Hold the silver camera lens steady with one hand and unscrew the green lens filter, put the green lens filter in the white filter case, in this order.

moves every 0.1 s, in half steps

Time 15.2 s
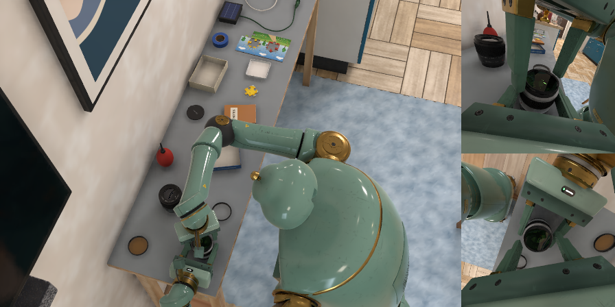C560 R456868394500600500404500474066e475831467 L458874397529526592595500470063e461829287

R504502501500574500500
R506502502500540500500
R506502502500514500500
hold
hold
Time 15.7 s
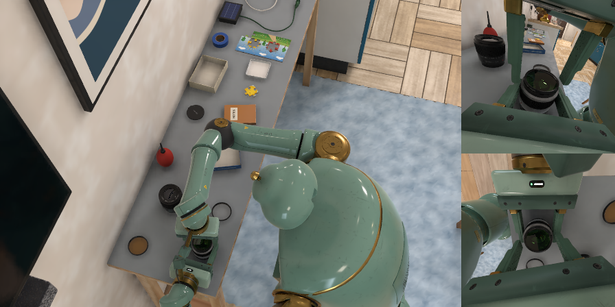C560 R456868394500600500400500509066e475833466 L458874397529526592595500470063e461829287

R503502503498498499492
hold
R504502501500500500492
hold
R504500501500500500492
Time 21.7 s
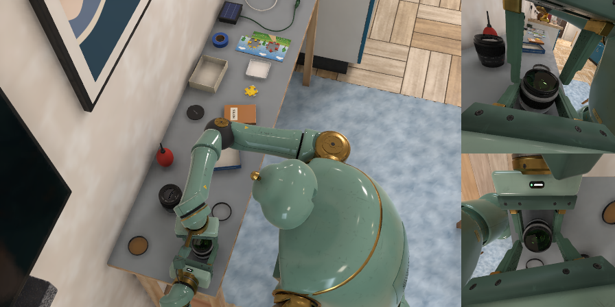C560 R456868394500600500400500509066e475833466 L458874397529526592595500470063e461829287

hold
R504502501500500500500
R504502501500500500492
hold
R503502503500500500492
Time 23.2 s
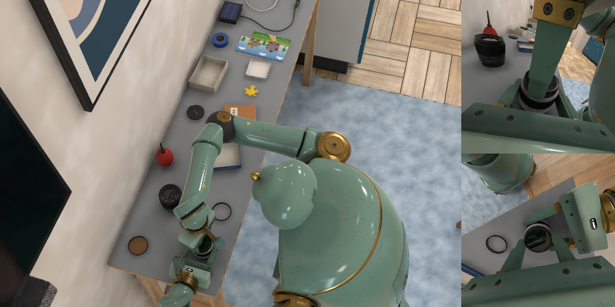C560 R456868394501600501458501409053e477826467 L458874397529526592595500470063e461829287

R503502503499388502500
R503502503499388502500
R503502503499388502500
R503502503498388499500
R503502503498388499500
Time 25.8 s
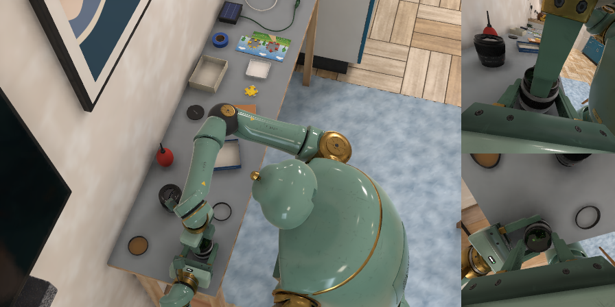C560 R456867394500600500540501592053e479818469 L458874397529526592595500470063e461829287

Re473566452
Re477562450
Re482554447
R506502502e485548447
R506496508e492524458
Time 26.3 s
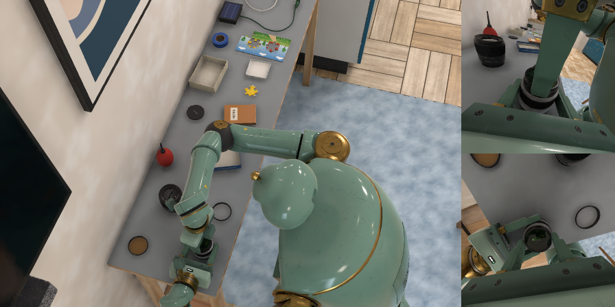C560 R456867394500600500540500592053e475835466 L458874397529526592595500470063e461829287

R507492519500500503500e495498472
R512488540502500507500e501484498
R518488561503500508500e506482521
R522488584504500511500e513484543
R526490603505500512500e521484558
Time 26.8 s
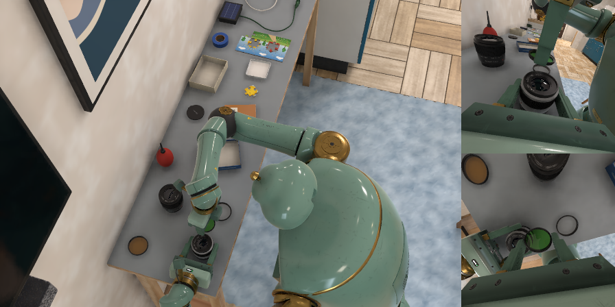C560 R459863409491600502540502592053e477835477 L458874397529526592595500470063e461829287

R530494611505500512500e528486568
R530496614505500512500e534486570
R530498614506500511500e540488567
R530498614505500510500e547490565
R530498614505500510500e555492565
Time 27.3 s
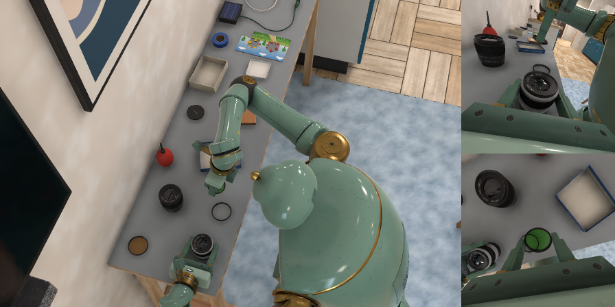C560 R466862439480598506540503592053e492835504 L458874397529526592595500470063e461829287

R530500614503500508500e562494563
R530502614502500507500e569498558
R530504614503500505500e571498549
R531504616502500504500e578502545
R531504616
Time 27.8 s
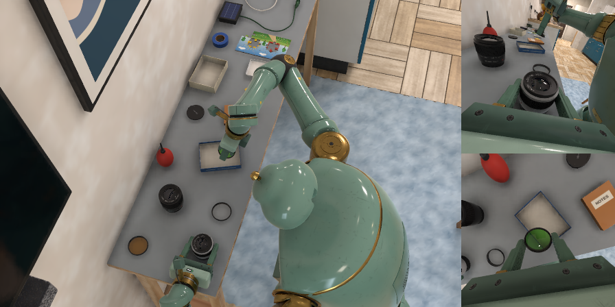C560 R474862469474596508539503592053e522839526 L458874397529526592595500470063e461829287

R533506614497508500500
R533510614494516500500
R533510614493522499500
R533512614491526498500
R533514614493526496500
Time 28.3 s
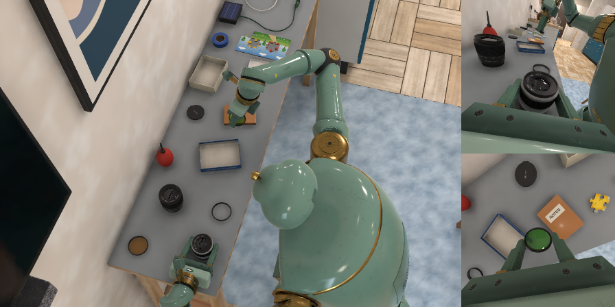C560 R482863498476597507555507584053e555841532 L458874397529526592595500470063e461829287

R534516615491526495500
R534516613492528493500
R534516610491528492500
R525516581494520492500
R514514544498510496500
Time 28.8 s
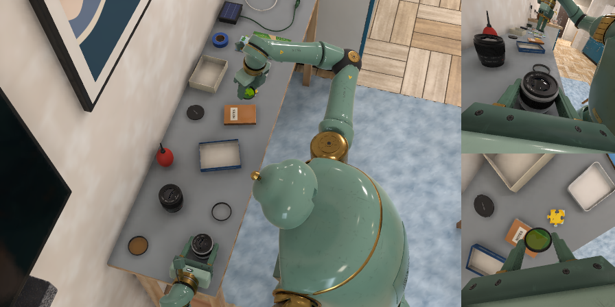C560 R490866523483598505571509569053e571840529 L458874397529526592595500470063e461829287

R509510524500504497500
R508508521500504497500
R507510519498504499500
R507510519498504499500
R508508521497504497500
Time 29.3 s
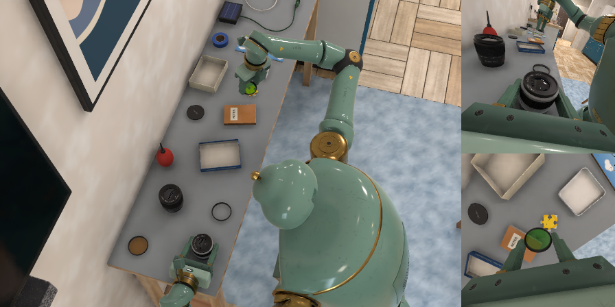C560 R491866528485599505574508566053e572840529 L458874397529526592595500470063e461829287

R508508521498504496500
R507510519500504497500
R510514519500504497500
R513516519498504496500
R515514519498504496500
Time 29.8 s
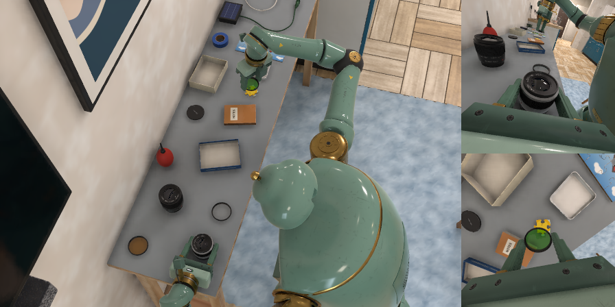C560 R493868533488599504577507563053e572840529 L458874397529526592595500470063e461829287

R517514523498504496500e469500508
R519512527498506496500
R516512530498506496500
R513512530497506495500
R512510532497508495500e468494506 Le508508488
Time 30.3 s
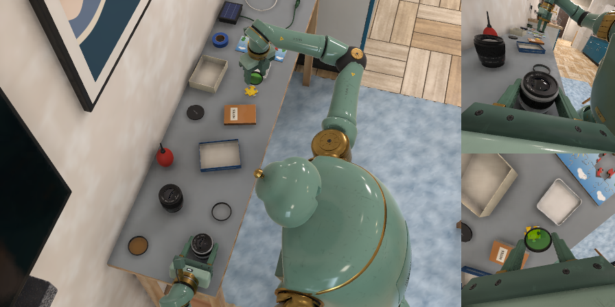C560 R496869539492600503581505559053e574837528 L457874397529526592595500470063e461828287

R510512531498508496500
R511514533498508496500e472502507 Le508508488
R517514547498510496500
R523526565497514492500
R518528567497512492500
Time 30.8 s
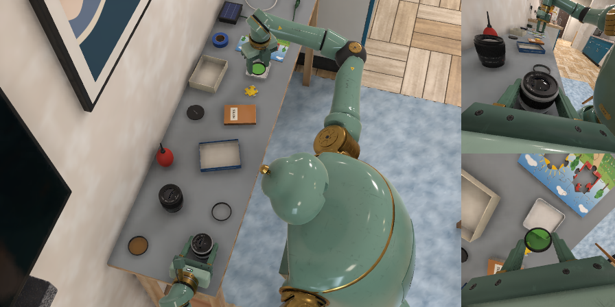C560 R500872553496600501588503548053e573831529 L457874398529526592595500470063e461826289

R513534554497504492500e446394477 Le504536471
R506530535498498493500e446396474 Le502544467
R503526527e449398474 Le502548464
R509518529e452394473 Le502546464
Re456394472 Le502546464
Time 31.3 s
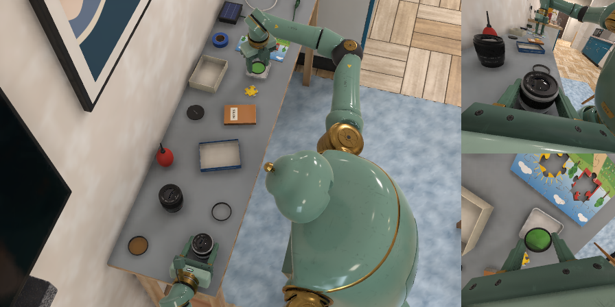C560 R499876556498600501588501548053e570829529 L458874398529526592595500470063e462824290

Re459396471 Le502546464
Re468392469 Le498524475
Re474390469 Le497508482
R510502506e471398469 Le496508483
Re471402469 Le496508483
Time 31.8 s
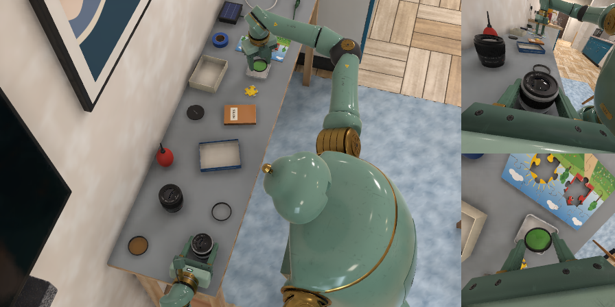C560 R501877559501600501590499544053e569829529 L457874397529525592595500470063e462829287

hold
hold
R503502503497516500500e480514504 Le500484497
R503500503497546500500e473540506 Le497486495
R502504504498582499500e472548507 Le502510483
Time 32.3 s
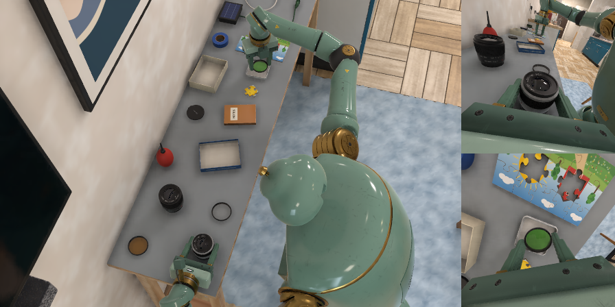C560 R501878559500600500595500532053e569835530 L458874397529525592595500470063e461826288

R499498502498604499500e469538508 Le509526478
R497502500497612500500
R497506503499614502500e475506504
R499508502498606499500
R499512502498590499500
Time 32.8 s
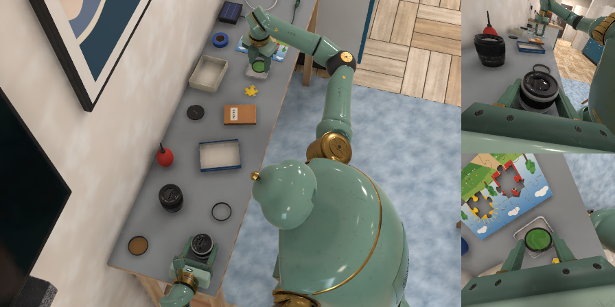C560 R500878559500600500573500432053e567843530 L457874397529526592595500470063e461829287

R499510502500566500500e480488504
R500508503500542500500e490442499
R500508503499520502500e489352482 Le509510487
R502514507500512500500e488360484
Re490376484
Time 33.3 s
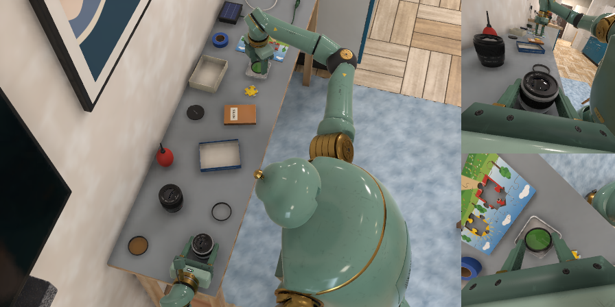C560 R500879559501600500553500415053e567840530 L458874397529526592595500470063e461829287

Re490374484
Re490372484
Re490372484
Re490372484
Re490372484
Re490372484
R497506503500504503500
hold
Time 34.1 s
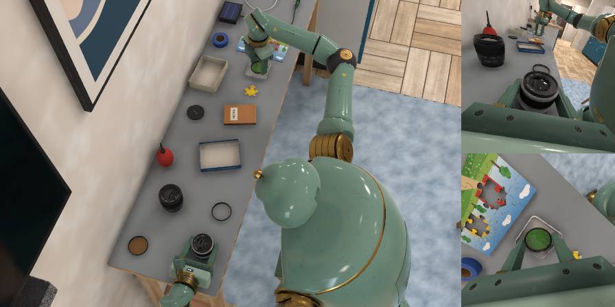C560 R500880559500600500552500415053e567841530 L458874397529526592595500470063e461829287

hold
R502502501500506500500
R502502501500512500500
hold
hold
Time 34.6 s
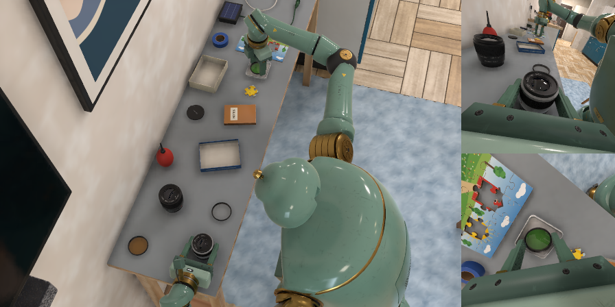C560 R499880559500600500547500412053e567841530 L458874397529526592595500470063e461829287

R503502503499502502500
R503502503500506500500
R504502501500506500500
R504502501500504500500
R503504503
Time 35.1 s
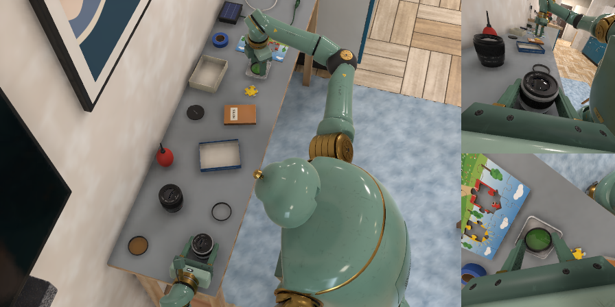C560 R500880559499600500544500410053e567841530 L458874397529526592595500470063e461829287

R502506501
R502508501
R503508503
R503508503
R504502501 L504500501500500500500
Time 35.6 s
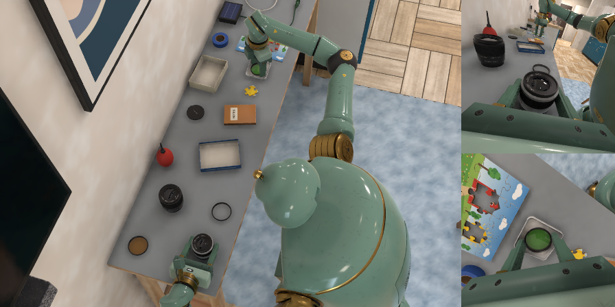C560 R500882559499600500543500410053e568841530 L458874397529526592595500470063e461829287

R503502503
hold
hold
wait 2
R502502504500500500514 L505500504500500500517
R502502504500500500503
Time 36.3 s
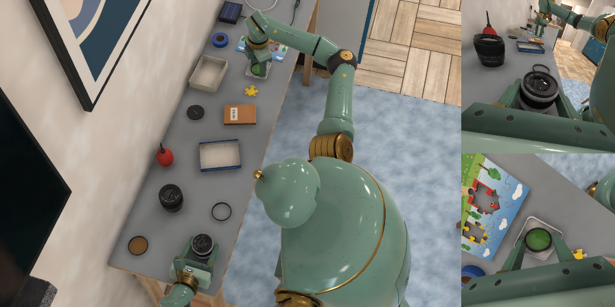C560 R500881559500600500543500410056e567841530 L458874397529526592595500470067e461829287

hold
L502500504
R503500503 L502498501500500500504
R503488503 L500496494
R502472501502500501503 L496490480500500500508
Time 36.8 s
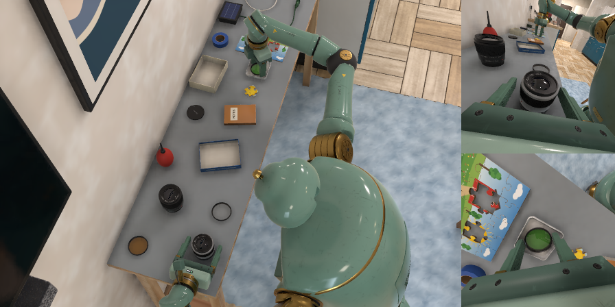C560 R500881559500600500543500410056e567841530 L458874397529525592595500470084e462829286

R502456501509500505500 L491480462
R503446503518500510512 L485470450
R506438502525500514500 L483458440499500502500
R506436500529500515515 L482450436
R507442495529500512500 L485450444
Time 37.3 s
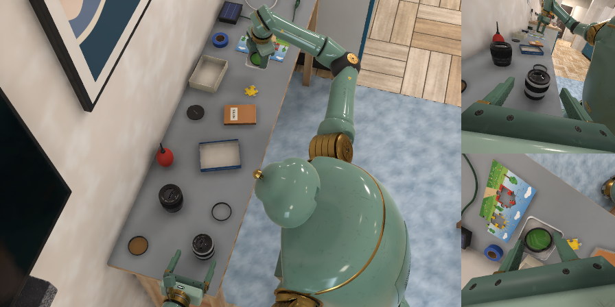C560 R500866559490598518542520412059e571844529 L453865382529526592595500470092e474826275

R508454494523500510517 L489454458
R507468495516500509500e495472503 L496464475e520512486
R507480495510500506500 L499474486e516516488
R505490497e483468507 L502488494e508514494
Re479468508 L502498501
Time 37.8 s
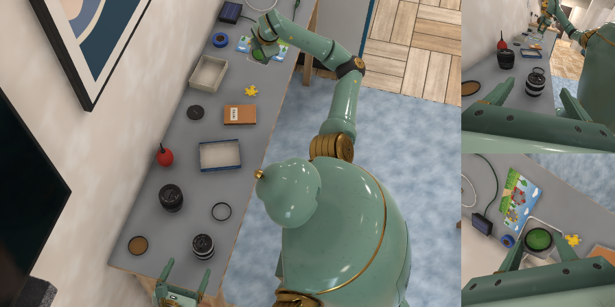C560 R501858557484594531540535416060e574847528 L451857374529526592595500470092e481828270

R500500503500500500500
R503502503
hold
hold
hold
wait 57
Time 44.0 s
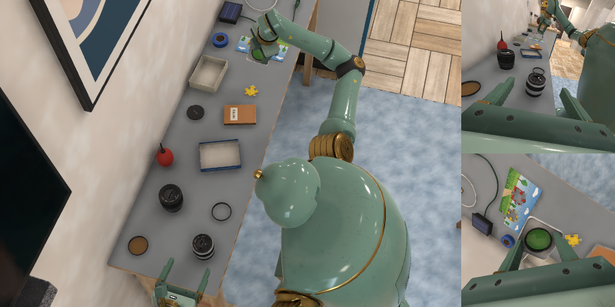C560 R501857557484594532540535416060e574846528 L450857374529526592595500470092e481828270

hold
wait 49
R500508506494500498500
R499518510490500494500
R498530511484500491500
R498540511477500490500
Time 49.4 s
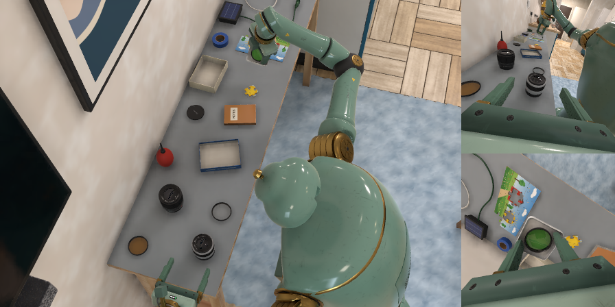C560 R500861558488596525542528413060e573844529 L450857374529526592595500470092e481828270

R498552509472500486500
R499558507471498485500
R500556503475498489500
R502548501481500491500
R503540503490500496500
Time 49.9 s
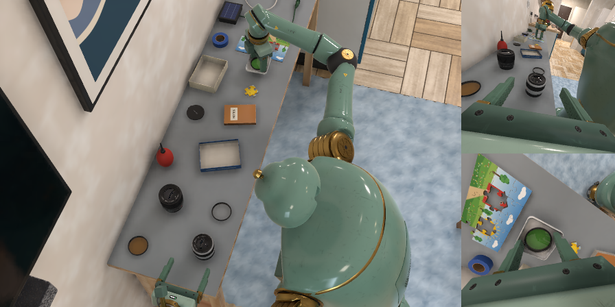C560 R500875559500600502544502410060e567839530 L450857374529526592595500470092e481828270

R502532504
R500524503
R500514503500500500500
R502508501
hold
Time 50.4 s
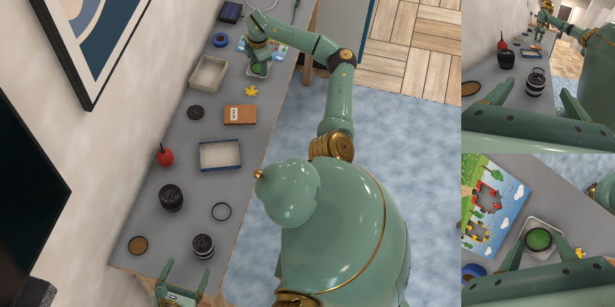C560 R500880559500600500544500410060e567840530 L450857374529526592595500470092e481828270

hold
hold
hold
R500502503
R499502504
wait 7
R500504503
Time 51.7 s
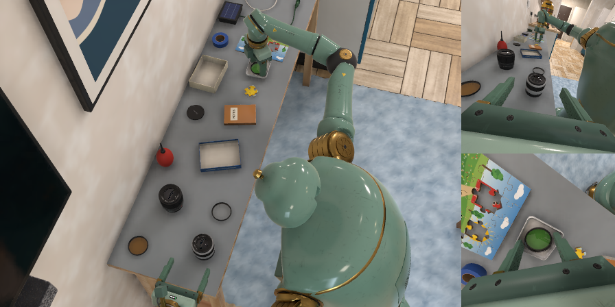C560 R500880559500600500544500410060e567840530 L450857374529526592595500470092e481828270

R500508503
R502510504
R503508503
R502506501
R503502503 L506500502
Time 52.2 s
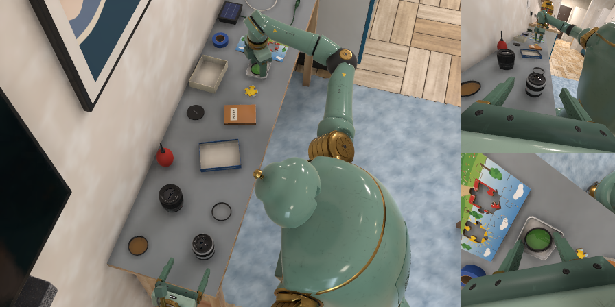C560 R500881559500600500544500410060e567840530 L450857374529526592595500470092e481828270

hold
R500502503
hold
L503500503
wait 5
R500502503500500500494
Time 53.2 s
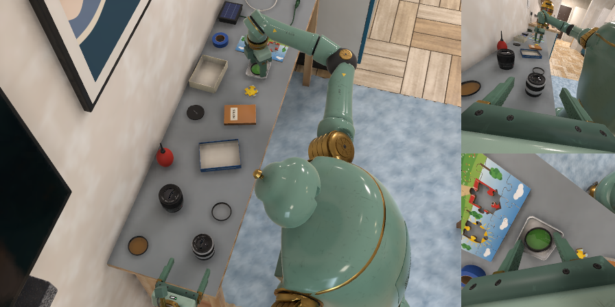C560 R500881559500600500544500410060e567840530 L451857374529526592595500470092e481828270

hold
hold
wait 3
R502500501
R502498501499500502503
R500494503
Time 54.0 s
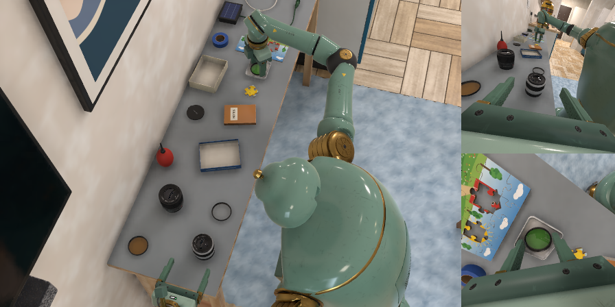C560 R500881559500600500544500410057e567840530 L451857374529526592595500470092e481828270

R502492504
hold
hold
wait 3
R502504501
R500508503
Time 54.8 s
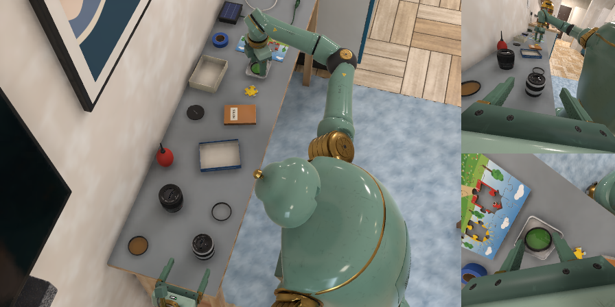C560 R500880559500600500544500410056e567840530 L451857374529526592595500470092e481828270

R500510503
R500508503
hold
hold
R502504501500500500494
hold
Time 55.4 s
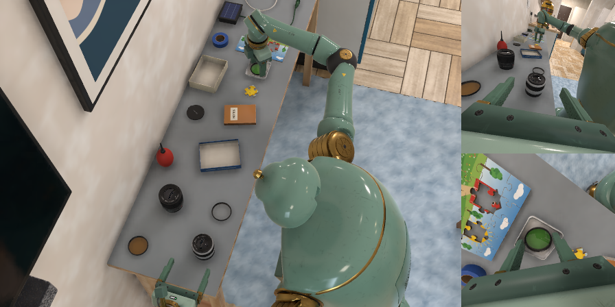C560 R499881559500600500544500410055e567840530 L451857374529526592595500470092e481828270

hold
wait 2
R502502504500498500500
R502502504500496500500
R500502503500496500500
hold
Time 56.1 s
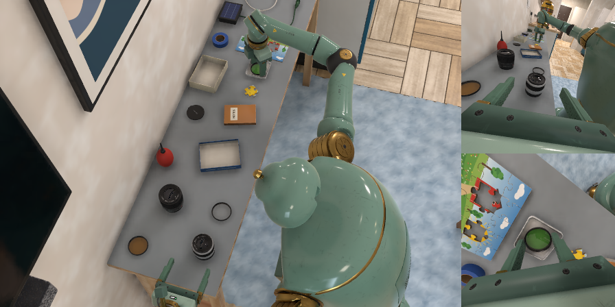C560 R500881559500600500545500411053e567840530 L451857374529526592595500470092e481828270

hold
hold
hold
R502502504500498500500
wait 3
R500502503499500502503
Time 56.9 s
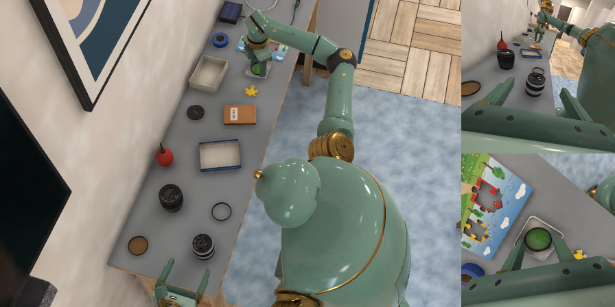C560 R500881559500600501546500411053e567840530 L451857374529526592595500470092e481828270

hold
hold
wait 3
R502500501
R502498501
R502492501
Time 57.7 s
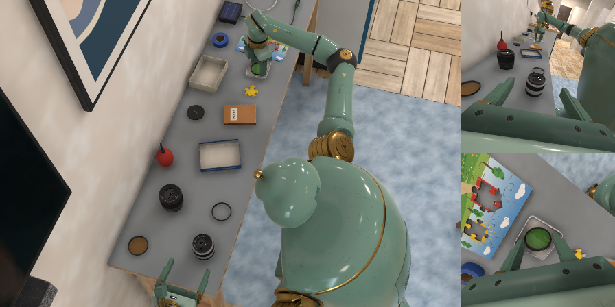C560 R500881559500600500546500411056e567840530 L451857374529526592595500470092e481828270

R502490504
R502494504
R500498503
hold
hold
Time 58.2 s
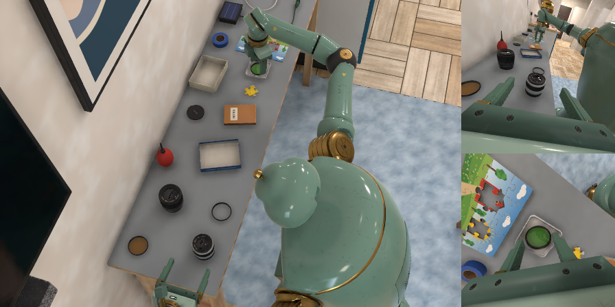C560 R500879559500600500546500411056e567840530 L451857374529526592595500470092e481828270

R502486501
R502470501502500501500
R500458503512500505500
R502452504520500510509
R503448503526500512500
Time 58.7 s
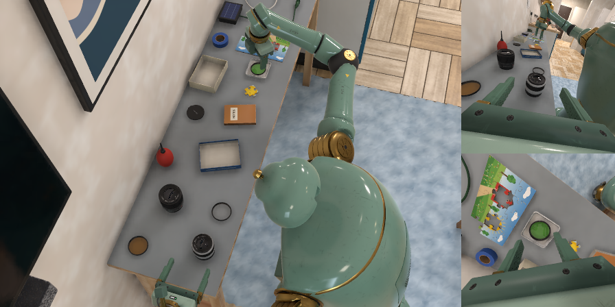C560 R500869559495599511546512412065e569840530 L451857374529526592595500470092e481828270

R503448500528500514512
R503452497526500512500
R505462494522500511503
R507474492515500508500
R507484495510500504500
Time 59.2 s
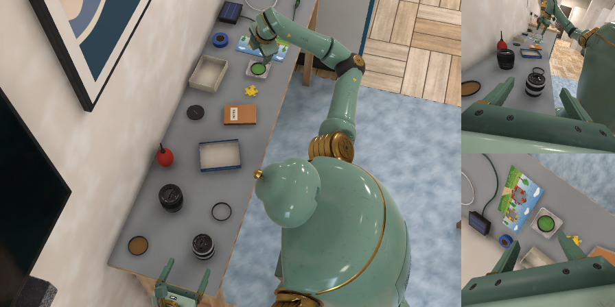C560 R500858557485594530544534417076e574844528 L451857374529526592595500470092e481828270

R504494498506500502500
hold
hold
hold
hold
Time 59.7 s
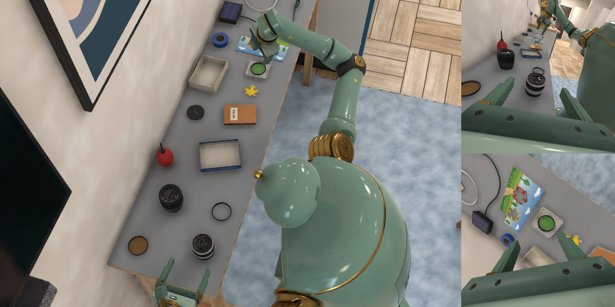C560 R500857557484593532543536417076e575845528 L451857374529526592595500470092e481828270

hold
hold
hold
hold
hold
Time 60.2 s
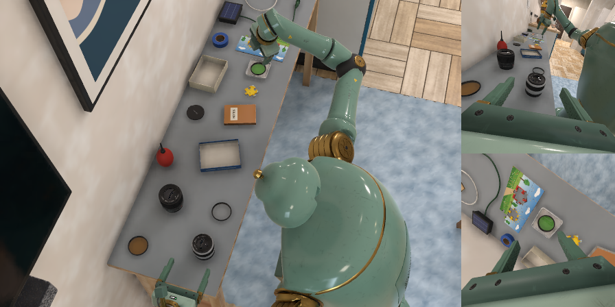C560 R500857557484593532543536417076e575845528 L451857374529526592595500470092e481828270

done
